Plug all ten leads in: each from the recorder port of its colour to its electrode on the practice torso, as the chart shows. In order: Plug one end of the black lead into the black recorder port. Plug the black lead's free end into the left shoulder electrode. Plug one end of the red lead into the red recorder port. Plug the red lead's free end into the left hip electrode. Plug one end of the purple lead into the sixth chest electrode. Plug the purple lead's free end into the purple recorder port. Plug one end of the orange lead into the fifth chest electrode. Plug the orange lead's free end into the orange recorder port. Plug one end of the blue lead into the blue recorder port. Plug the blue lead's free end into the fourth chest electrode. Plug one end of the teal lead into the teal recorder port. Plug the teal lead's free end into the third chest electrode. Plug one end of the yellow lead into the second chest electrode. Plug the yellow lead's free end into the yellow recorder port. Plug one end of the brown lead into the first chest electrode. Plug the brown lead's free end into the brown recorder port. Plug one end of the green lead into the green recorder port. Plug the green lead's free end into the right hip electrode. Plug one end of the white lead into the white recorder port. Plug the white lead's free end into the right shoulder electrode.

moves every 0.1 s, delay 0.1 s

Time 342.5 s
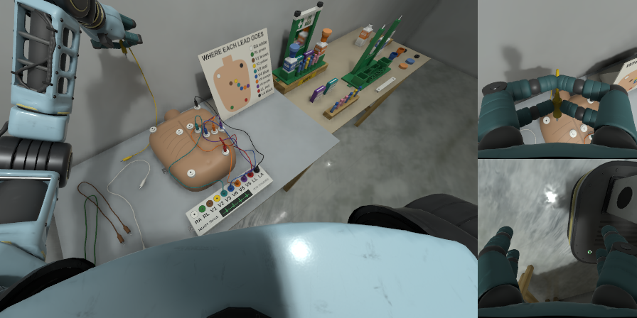C563 R576732218501600495402500478112t519434631i519566631m481566631r481434631e572602206 L417564379484571569597500523000t519504608i519494608m481489608r481510607e406568281 E491562

R500533500e500533505 L500533499e500532499
R500534500e500533505 L500532498e500532499
R500532500e500532503 L500531498e500531499
R500530499e500530500 L500528498e500529500
R500527499e500528497 L500526499e500528501
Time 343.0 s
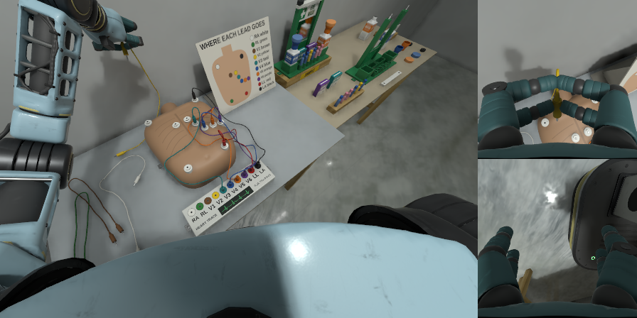C563 R576733218501600495402500478112t519434631i519566631m481566631r481434631e572602208 L417565379484571569597500523000t519504608i519494608m481489608r481510607e406568281 E491562

R500522499e500523492 L500521499e501524502
hold
hold
hold
hold
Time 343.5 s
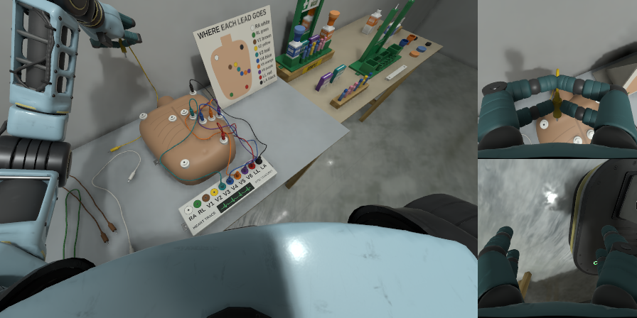C563 R576732218501600495402500478112t519434631i519566631m481566631r481434631e573602206 L417564379484571569597500523000t519504608i519494608m481489608r481510607e406568281 E491562

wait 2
E503500
E522500
E551500
E581500
E598500
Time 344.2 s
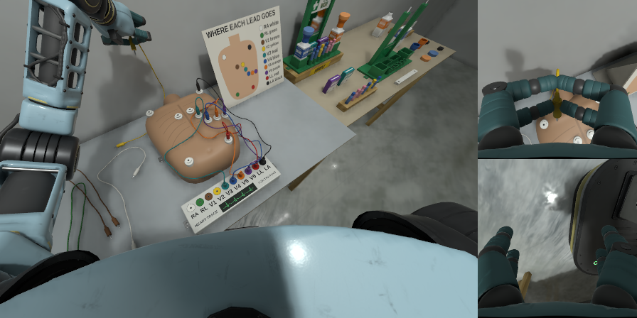C563 R575732212500600495401500486112t519434631i519566631m481566631r481434631e570602201 L428564384489571570599500516000t519504608i519494608m481489608r481510607e410568288 E495562

E593500
E567500
hold
hold
hold
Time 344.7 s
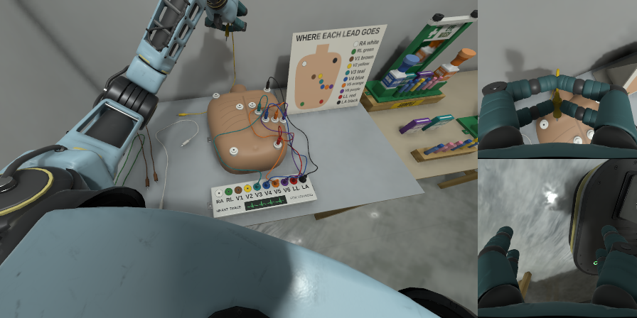C563 R561732184498600496404500527112t519434631i519566631m481566631r481434631e552602175 L496564400518571568597500475000t519504608i519494608m481489608r481510607e441568320 E519562

hold
hold
hold
L500500499502504499500
L499500499505508498500
L498500498509514497500
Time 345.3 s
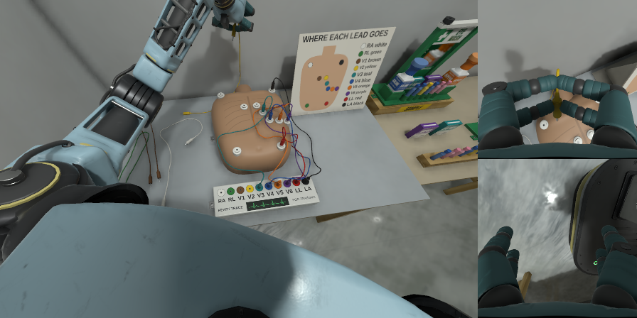C563 R560732183498600496404500528112t519434631i519566631m481566631r481434631e551602174 L499564401520570568596500472000t519504608i519494608m481489608r481510607e442568321 E520562

L498500498512520496500
L503501492513527494500
L510501486513532493500
L522500477513535492500
L533500470512536490500
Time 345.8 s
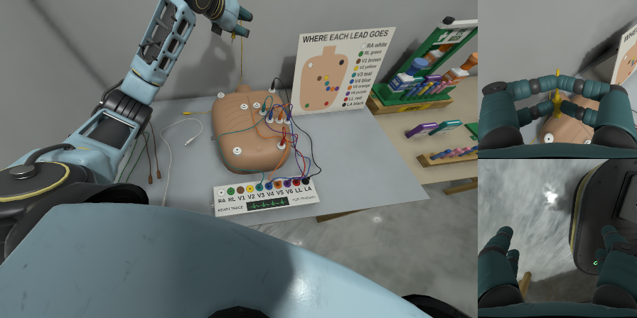C563 R560732183498600496404500528112t519434631i519566631m481566631r481434631e551602174 L501564398545558568583500444000t519504608i519494607m481489608r481510607e433575317 E520562

L540505464512536488500
L540512460512535485500
L533521456512533482500
L524529453512532480500
L516537453510530479500
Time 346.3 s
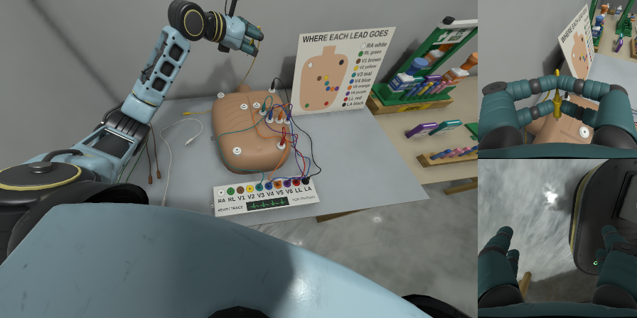C563 R560732183498600496404500528112t519434631i519566631m481566631r481434631e551602174 L516568384580538546549501413000t519504608i519494607m481489608r481510607e429585311 E520562

L512543454508528478500
L511548461506526479500
L511551468504523481500
L509549478503519485500
L506543487502515489500
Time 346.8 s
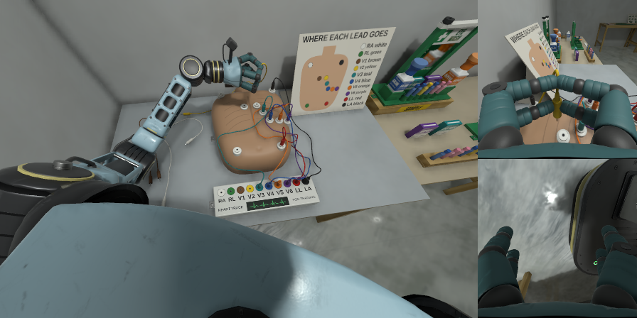C563 R560732183498600496404500528112t519434631i519566631m481566631r481434631e551602174 L521585368598511516516501401000t519504608i519494607m481489608r481510607e429599297 E520562

L503532494501510494500
L501522497500506497500
L500512498500503499500
hold
hold
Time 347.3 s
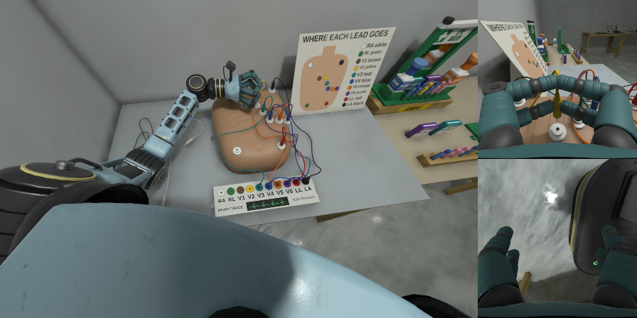C563 R560732183498600496404500528112t519434631i519566631m481566631r481434631e551602174 L522595366600504505505501400000t519504608i519494608m481489608r481510607e435603294 E520562

hold
hold
hold
hold
L500500500
hold
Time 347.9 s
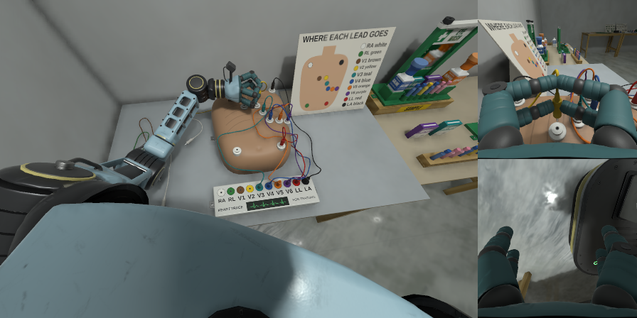C563 R560732183498600496404500528112t519434631i519566631m481566631r481434631e551602174 L522595365600504505505501400000t519504608i519494607m481489608r481510607e435603294 E520562

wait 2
L501502499500500501500
L501506499501500502500
L501509499501500503500
L500511499501500503500
L500509499
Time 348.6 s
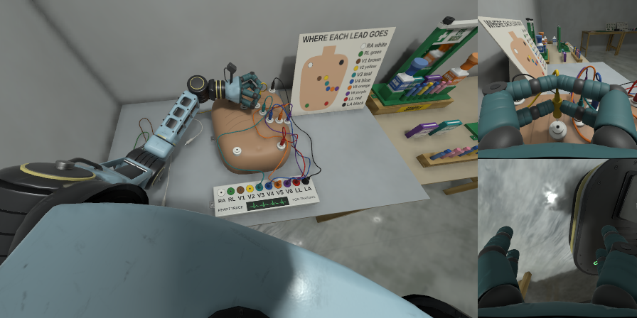C563 R560732183498600496404500528112t519434631i519566631m481566631r481434631e551602174 L523597366600505505505502400000t519504608i519494607m481489608r481510607e435603294 E520562

L500508499
L500507499500500501500
L500506499
L500504499
hold
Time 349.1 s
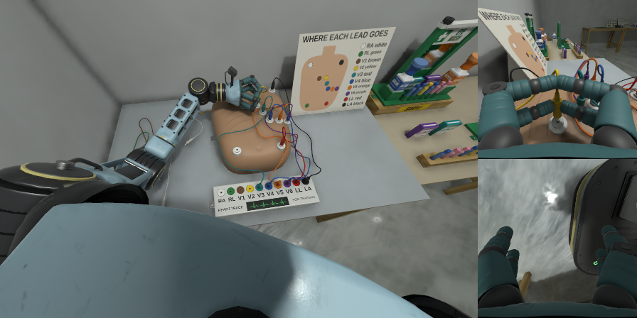C563 R560732183498600496404500528112t519434631i519566631m481566631r481434631e551602174 L523600366600507505505503400000t519504608i519494607m481489608r481510607e435603294 E520562

hold
hold
hold
L499502500
L498504500
